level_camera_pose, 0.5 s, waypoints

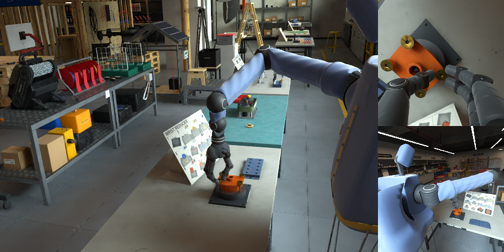R 101 767 1430, 0 100 0, -90 0 -44, 20, tips 0 -23 177, 15 18 177, -15 20 178. Base. Camera 871, -2 33 94, 100 5 0
R525692607500600500410500456020t500500500i500500500m500500500 B500500500

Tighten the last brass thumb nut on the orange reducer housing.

R525691608499600500424500435026t500498500i500505501m500503500
